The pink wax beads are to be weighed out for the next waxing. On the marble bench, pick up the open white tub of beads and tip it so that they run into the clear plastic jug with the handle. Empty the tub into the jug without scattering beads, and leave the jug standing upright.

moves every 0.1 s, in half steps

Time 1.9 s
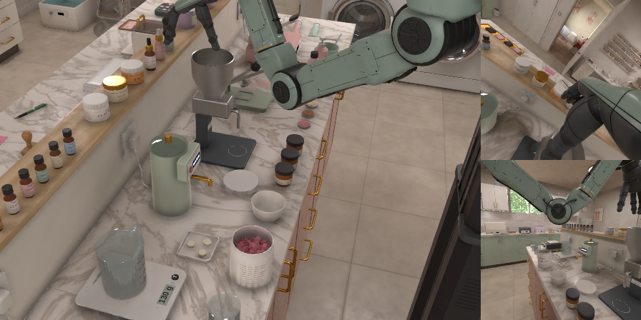C536 R475647589500600500404500528115t519487648i527625649m505626650r484626645e542654542

hold
Rt500498500i500503499m500501500
Rt500490496i500512494m500507496r500503498
Rt499481489i500521487m500513491r500510494
Rt502475483i500525481m500522484r500520487
Rt503479484i500520482m500522483r500522484
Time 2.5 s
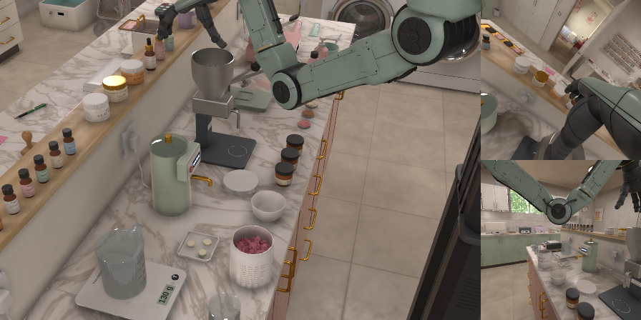C536 R474647589500600500404500528115t520465635i527648635m505643638r484641636e542654542

Rt501487488i500512487m500514488r500519484
Rt497495494m500509492
Rt498498497i500501498m500504496r500506494
Rt499500499i500499500m501500500r501500500
R506506487501498502500t500504503i500495505m500495505r500495505
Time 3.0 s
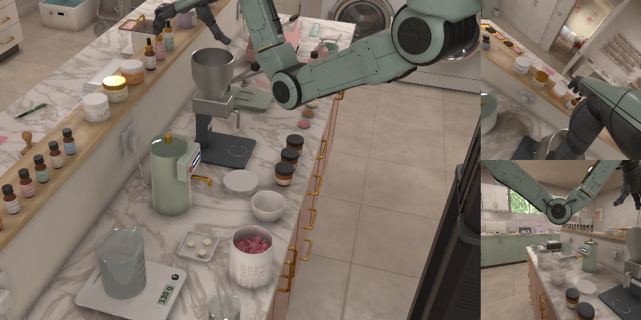C536 R475647589500600500404500528115t519457626i527655626m505655628r484655624e542654542

R516516467502494507500t500507507i500492507m500491508r500491508
R527526447501492511500t500510510i500490510m500489510r500489510
R536528431503490513500t500510509i500495505m500495505r500495504
R542532418503488513500t500505504i500496504m500495504r500496504
R546534411501486513500i500496503
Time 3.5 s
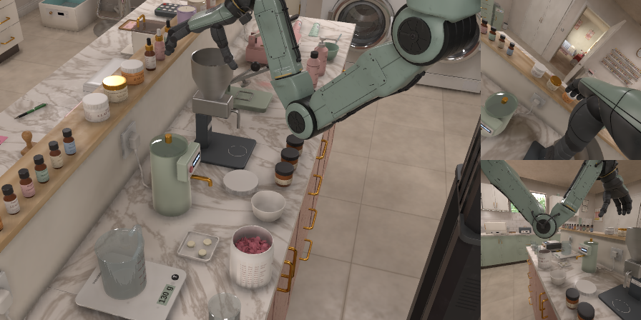C536 R483654571488599503403487519115t519468637i527645636m505644638r484644634e551669532

R546534409497484512500
R547534407495484509500t500501500
R545536407496486507500
R544536409493486504500t500502502i500497502m500498501
R542538410489486501500t500501500i501500500m500501500
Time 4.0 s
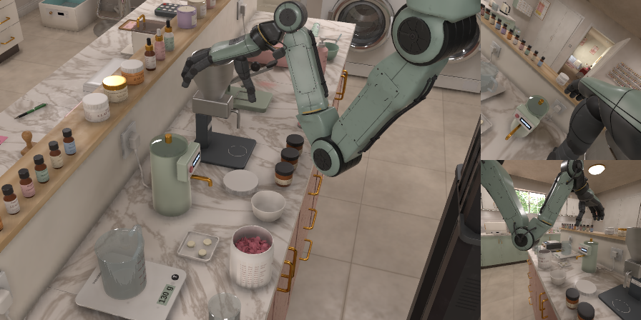C536 R495664545480598498402480506115t519470638i527641639m505641640r484643635e567684514

R539542411487486501500i500501500m500501500
R538546411484484500500
R536550415482484497500
R533556418479484494500
R531560419474486490500
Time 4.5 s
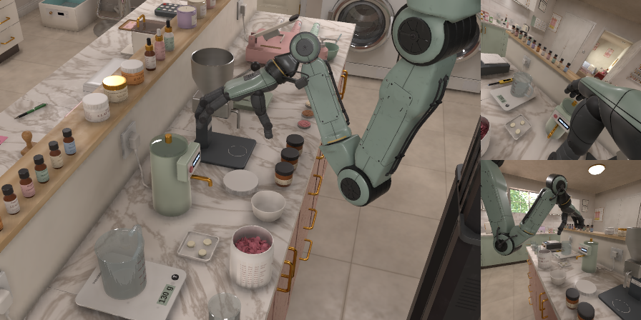C536 R506678521483596480402482496115t518471637i527642639m505642639r484643635e582691496

R525566426470486487500
R521570431468486487500
R518570436469486485500
R514570444469486485500
R509568453469488485500
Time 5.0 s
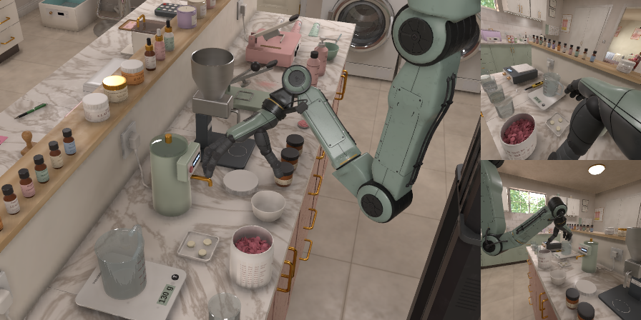C536 R511697502500587451401492486115t518471637i527642639m505642639r484643635e591693484

R506564462471492484500
R504554470477494485500
R502542478480494488500
R502526486487496494500
R502510494
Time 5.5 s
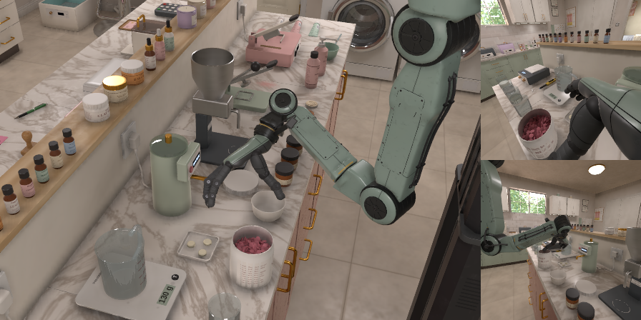C536 R513708494512576437402500481115t518471637i527642639m505642639r484643635e593693482

hold
hold
R500502500t501500500i500497501m500499500r500499501
R501516490494500498500t501504503i500494504m500496503r500495503
R504534478487500496500t501507505i500494504m500492505r500494504
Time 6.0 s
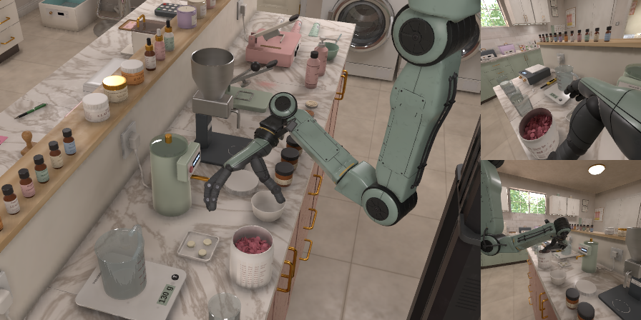C536 R513710493512574434402500481115t519472639i527639641m505640641r484640637e594693482

R507550469483500495500t501510506i500495503m500493505r500494504
R509558461478500496500i500494504r500495503
R510562457478502498500m500496503r500495503
R511562455478502496500t500498499
R508556458484500498500t500498499i500498501
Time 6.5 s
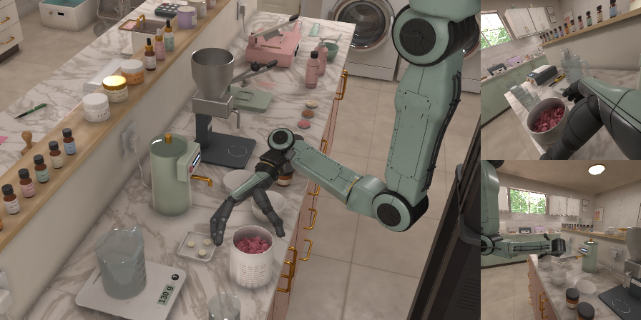C536 R516726481515559421402500481115t520480643i527632646m505632646r484633642e599692477

R506546464490500499500t500499500
R506534473t500504501i500496501m500498500
R505522481498502499500t500501500i500499500m500499500
R503510490t500501501i500501500
Rm500501500
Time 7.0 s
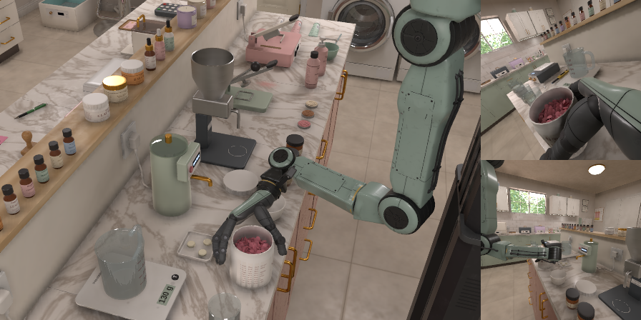C536 R517733475515556418402500482115t520481644i527631646m505631647r484632642e602692475

Ri500501500
hold
R500500500t500502501i500497502m500499501r500499501
Rt500505503i500493503m500495503r500495503
Rt500508504i500490504m500492503r500492503
Rt500511503i500489502m500489502r500490502
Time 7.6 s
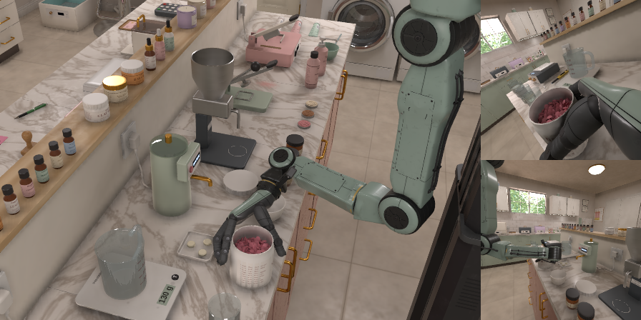C536 R517733475515556418402500482115t519485647i527625649m505627649r484628644e602692475

Rt500512502i500490501m500489501r500489501
Ri500505498m500489500r500490501
Rt500503500i500509498m500495500
Rt500499500m500495500r500495500
Rt500507501i500489502m500499500r500496500
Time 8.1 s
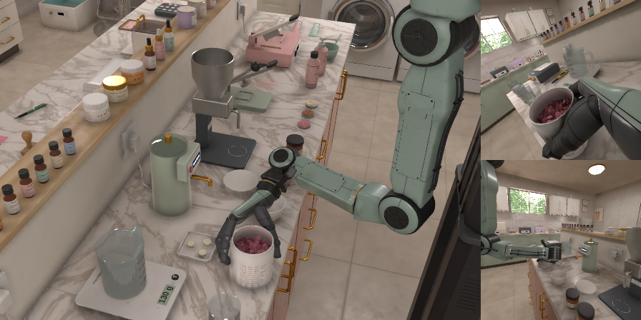C536 R517733475515556418402500482105t520496649i527626648m505614650r484614646e602692475

Rt500525502i500479504m500494500
Rt501541499i500472503m500490500
Rt502542497i500477501m500487499r500493500
Rt502542496i500478501m500485499r500492500
Rt502540497i500480501m500486499
Rt501536497i500482501m500487499
Rt501533498i500485501m500488499
Rt501530499i500487501m500489500
R500498500t501533499i500485502
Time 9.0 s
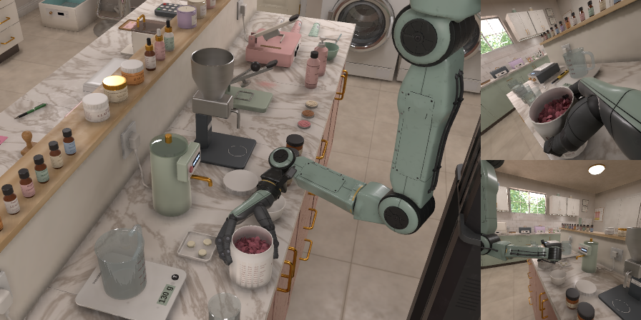C536 R517733475515556418402500482090t520502649i527612650m505612650r484612645e602692475

R499484502t501540497i500481501m500487499r500492501
R498466501t502542496i500480501m500486499
R491448504
R481434507502502501500
R465424513504508501500
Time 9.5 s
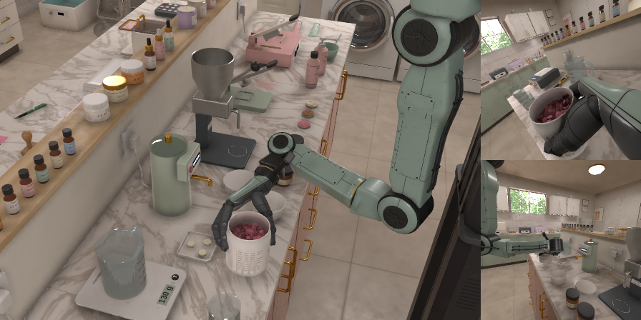C536 R513720476513557419401500484090t519502649i527612650m505612650r484611646e601692475

R452422516507512504500
R439426518514514508500t502544495i500476500m500485499r500494500
R428432519520516510500
R422440520522518510500
R419450521526520510500
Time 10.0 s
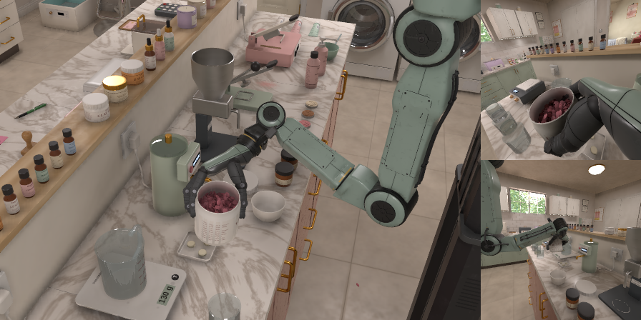C536 R494702482497571430400494498090t519502649i527611650m505611650r484611645e595693481

R420458519528520510500t503545495i500476500
R420464517528520510500
R421472515529520508500
R421478513531518507500
R422482511531518507500
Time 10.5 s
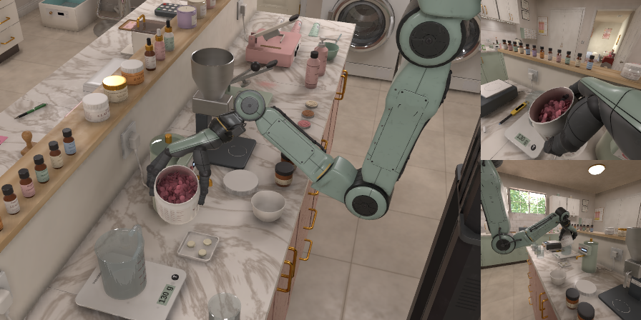C536 R471695487482587454402486513090t520502649i526611650m505611650r484611645e583692486

R423484509531518507500
R425490508532516505500
R426494504532516503500
R429498501532514503500
R437500497531512502500
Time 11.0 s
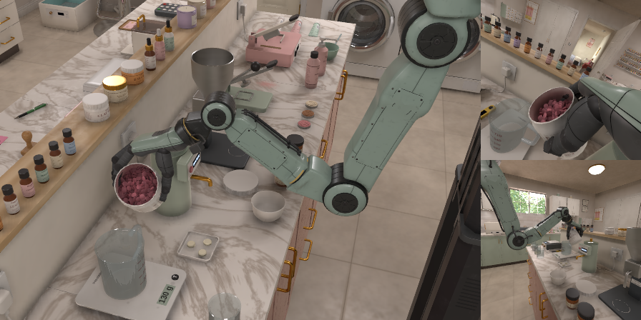C536 R449694489475596484405479522090t520502649i526611650m505611650r484611645e569689486

R450504494525510501500
R462504494518506501500
R480504498512504501500
hold
hold
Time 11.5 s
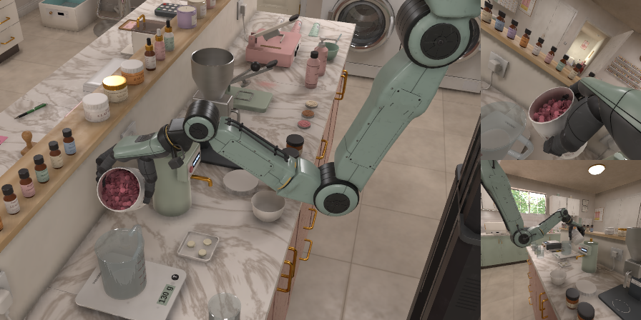C536 R442695489474597496406476523090t521502649i526611650m505611650r484611645e563688484

hold
hold
hold
hold
R500496492511500499500
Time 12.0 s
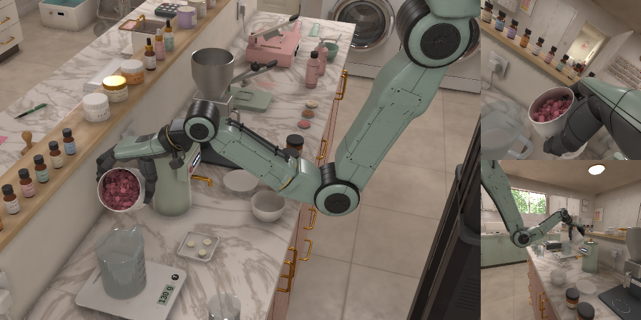C536 R442695489474597497406475523090t521502649i526611650m505611650r484611645e563688484

R502494484521500500500
R503494476527500499500
R503496474532500499500
R503496474534500497500
R503498474536500498500
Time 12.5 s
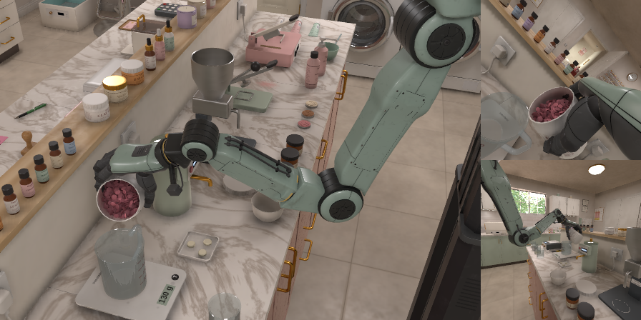C536 R443694484476594525406471516090t521502649i526611650m505611650r484611645e563688479

R501498475534498499500
R500500479530498498500
R500500485523500498500
R501500488519500499500
R501500490517500499500
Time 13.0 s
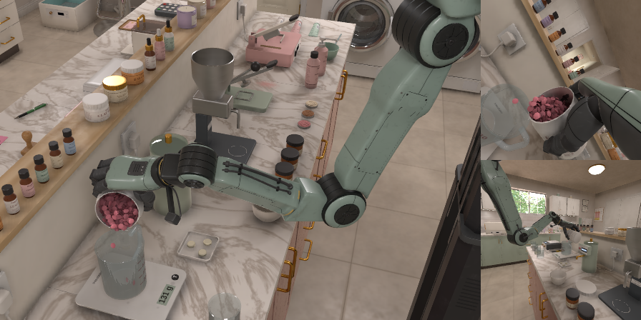C536 R443695480476585547405469508090t521502649i527611650m505611650r484611645e563688474

R500500492517500499500
R500498492516500500500
R500496492515500500500
R501498490515498500500
R500496492515500500500
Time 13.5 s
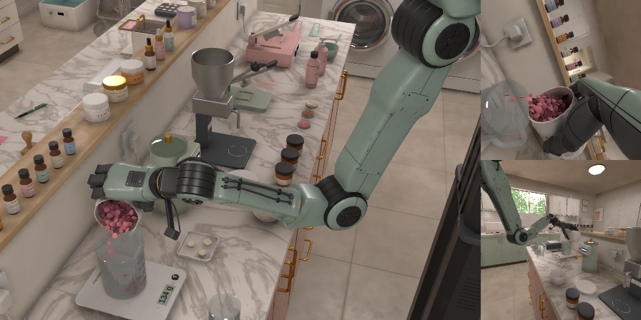C536 R443695478476577559405469503090t522502649i527611650m505611650r484611645e563687472

R502496492513500499500
R500496492513500499500
R500496492513500499500
R500496492513500499500
R500496492515500498500
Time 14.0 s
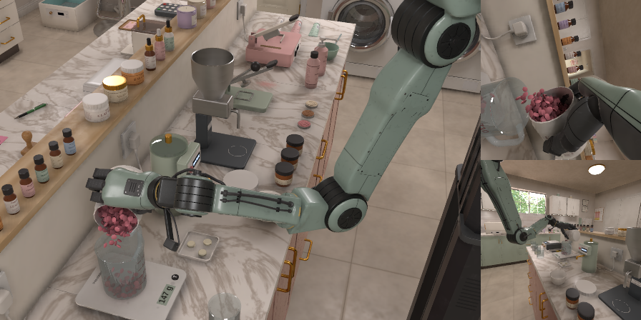C536 R443694477477570568405470499090t522502649i527611650m505611650r484611645e562687470

R500496492515500500500
R500496492513500499500
R502496492513500499500
R502494492515500500500
R502496492515500500500
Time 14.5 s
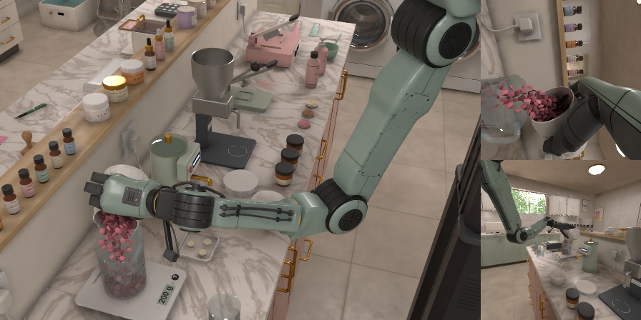C536 R443693475478560577405470496090t522502649i527611650m505611650r484611645e562686468

R500498492513500499500
R500496492513500499500
R500498494513500497500
R500498492515500498500
R500496492515500500500
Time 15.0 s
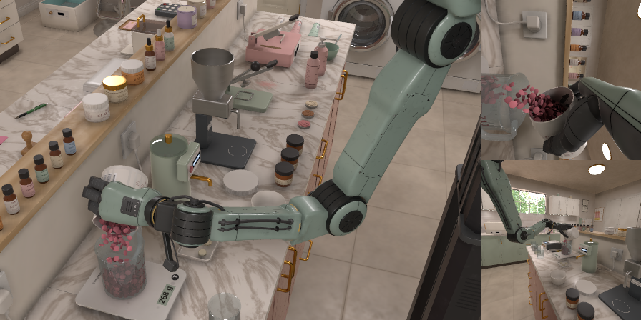C536 R443692473478550584404472492090t522502649i527611650m505611650r484611645e561686466

R500496492513500499500
R500498492513500499500
R500500492513500499500
R500498492515500500500
R501498490515500500500
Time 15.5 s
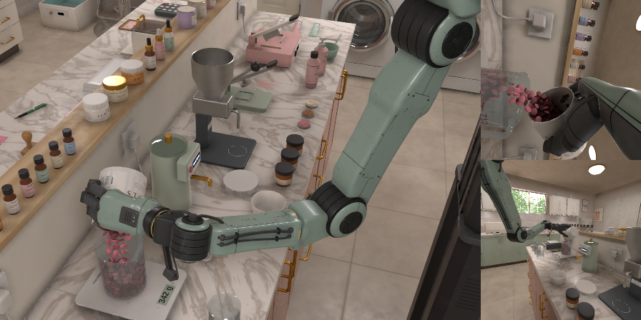C536 R442691471478539590404473488090t522502649i527611650m505611650r484611645e560685464

R501500490517498499500
R501500490519500499500
R499500487521500500500
R499500483523500498500
R499502481528500497500
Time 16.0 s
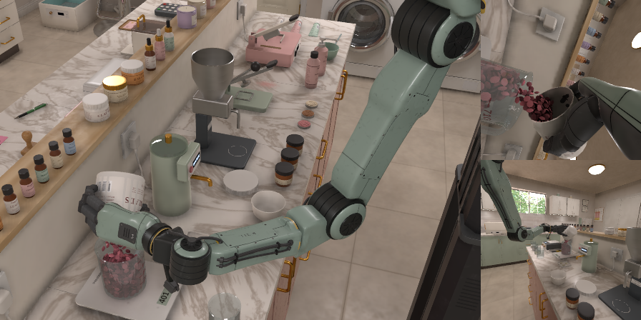C536 R442690467479520596404477483090t522502649i527611650m505611650r484611645e559685462

R499504481532500499500
R499506481532500499500
R501506482530500498500
R500504485523500498500
R499504489517500499500
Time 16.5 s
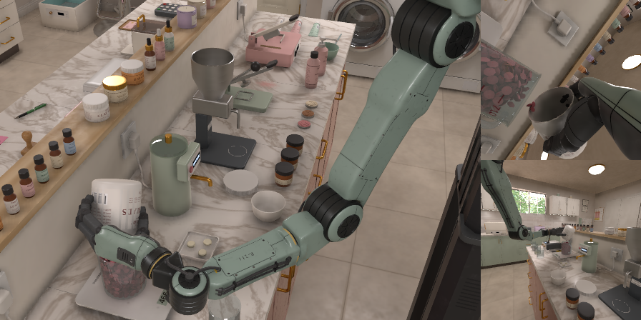C536 R442690463479494598404484478090t522502649i527611650m505611650r484611645e557683459

R499502496511500499500
hold
hold
hold
hold
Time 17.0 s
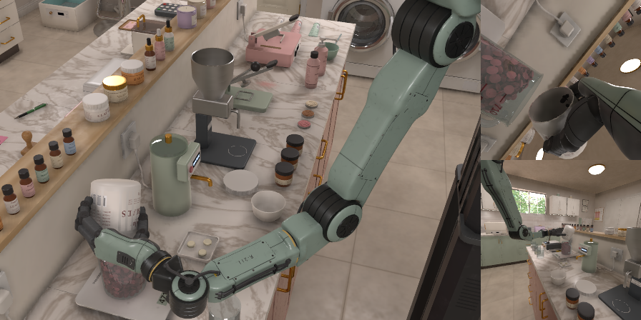C536 R442690462479491597404485477090t522502649i527611650m505611650r484611645e556683458

R500498506487500501500
R503496513475500501500
R503494518466500503500
R504492522458500503500
R503490526451500503500
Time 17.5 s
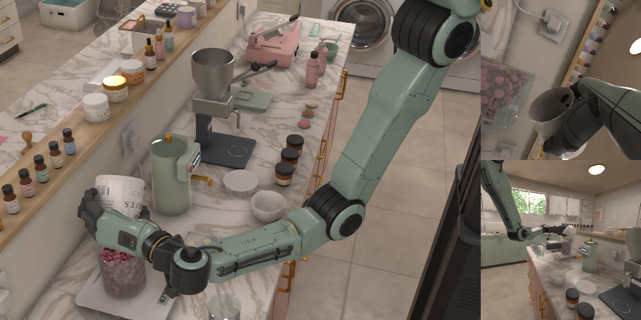C536 R443690467479520596404477483090t522502649i527611650m505611650r484611645e559684461

R507490527447500504500
R511490526445498503500
R513490527444498501500
R518492526444496501500
R522494525446494501500
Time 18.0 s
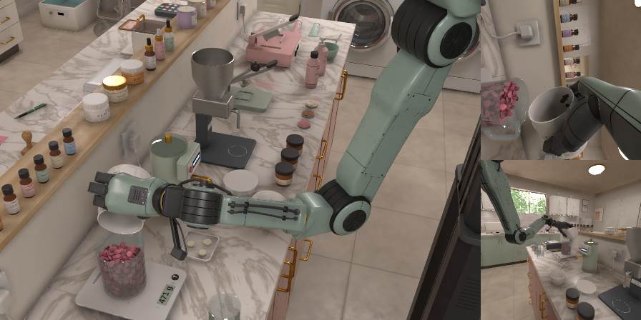C536 R446690473475566571405470495090t522502649i527611650m505611650r484611645e564687468

R529496523446492501500
R533498522446490499500
R538500521449490498500
R539500517449488496500
R541504516451488497500
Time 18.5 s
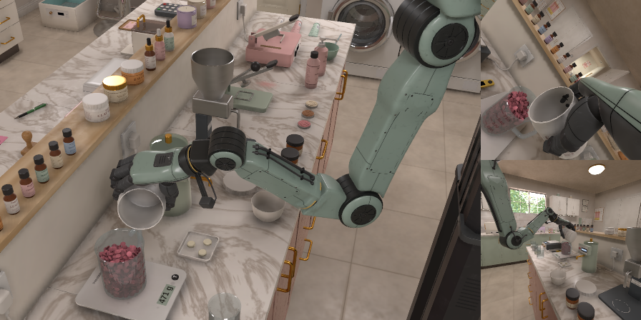C536 R456691476472592527404471500090t521502649i527611650m505611650r484611645e573690477

R544506514454488495500
R546508513455486491500
R549510512455486491500
R551514512453486489500
R555518511454486487500
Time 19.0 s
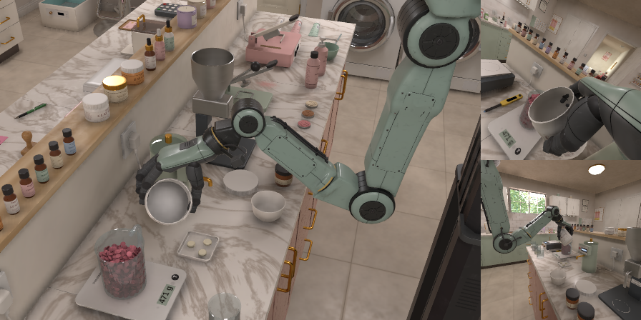C536 R470694478478596481403478498090t521502649i527611650m505611650r484611645e583692483

R559520510452486486500
R566526508450484484500
R573532506451482482500
R580542504452482478500
R587550502453482476500
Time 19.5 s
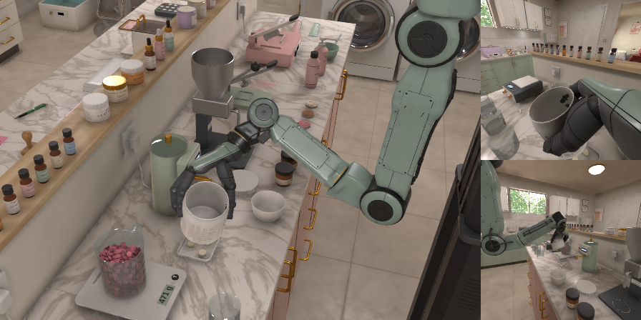C536 R491702477499578437401490490090t521502649i526611650m505611650r484611645e592693482

R592562499458484478500
R591572494468486483500
R583582492477490485500
R569588492487494488500
R547582495494496492500
